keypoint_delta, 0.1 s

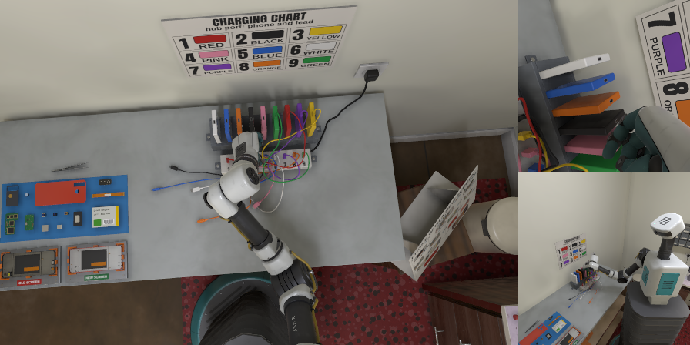R -16 1080 245, 46 88 14, -42 7 90, 8, tips 18 31 107, 18 63 108, 7 44 74, -10 40 66, -21 39 59. Base. Camera 2091, -1 99 17, 100 1 0

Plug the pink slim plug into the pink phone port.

R523504471451522479445523475m500500499r500501500l500500500 B500500500
